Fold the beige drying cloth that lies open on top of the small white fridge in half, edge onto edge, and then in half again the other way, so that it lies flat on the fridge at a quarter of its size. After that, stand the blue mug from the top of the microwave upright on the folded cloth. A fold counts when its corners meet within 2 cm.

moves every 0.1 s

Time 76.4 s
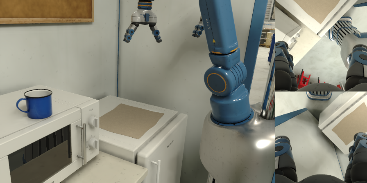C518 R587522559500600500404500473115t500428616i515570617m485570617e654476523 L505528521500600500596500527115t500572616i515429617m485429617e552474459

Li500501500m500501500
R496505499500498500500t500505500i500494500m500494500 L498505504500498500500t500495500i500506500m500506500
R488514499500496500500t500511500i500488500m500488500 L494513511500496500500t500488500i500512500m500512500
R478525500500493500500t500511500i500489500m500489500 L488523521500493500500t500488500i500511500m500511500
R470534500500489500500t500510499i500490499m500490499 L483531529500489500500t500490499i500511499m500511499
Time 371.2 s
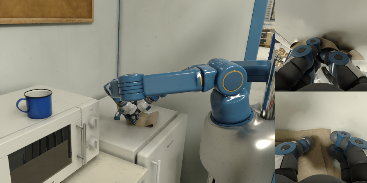C518 R498638579433572518505480598030t500473616i516526617m485525618e590563529 L499634548547583529422523558000t500505617i518494619m483492619e496566462

hold
R501503500500500500500
hold
Rt500498501
Rt500501501i500497500m500497500
R501502499501499499500t500504501i500495500m500495500
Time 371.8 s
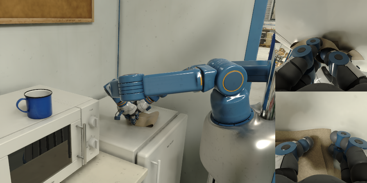C518 R498638578433572518505480598028t500474616i516525618m485525618e590563530 L499634548547583529422523558000t500505617i518494619m483492619e496566462

R501502498502498499500i500495500m500495500
R501503497503497499500t500505500i500494500m500494500e502497505
R501503497504496499500t500505500i500494500m500494500
R502502498504496498500t500505500i500494500m500494500
R501502497505495498500t500505500i500494499m500494499
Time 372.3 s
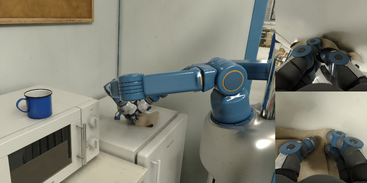C518 R498638577433572518498475597013t500482616i516517618m485517618e591560532 L499635548547583529422523558000t500505617i518494619m483492619e496566462

R501501496506494498500t500505500i500493501m500492501
R501501496507493498500t500504500i500493502m500492502
R501501496508491497500t500504500i500493501m500492501
R501500496508491497500t500505500i500493499m499493499
R500500497507493498500i500494498m499493497
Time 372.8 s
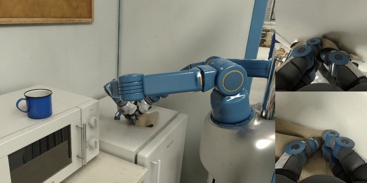C518 R498638575433572518484462591000t500488616i516509620m486510620e593558535 L499635548547583529422523558000t500505617i518494619m483492619e496566462

R500500497505494498500t500504501
R500500498503496499500t500505500
Rt500505500i500498500
Rt500505500
Ri500501501
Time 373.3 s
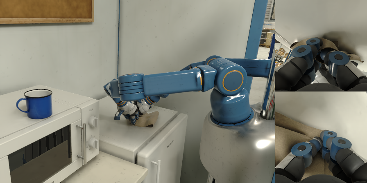C518 R498638575433572518479458589000t500493617i516507619m485507619e593558536 L499635548547583529422523558000t500505617i518494619m483492619e496566462

Rt500504498m500500501
Rt500509494i500494497m500495498
Rt500513490i500489494m500489494
Rt500514489i500488493m500487493
Rt500512491i499489494
Rm500489494
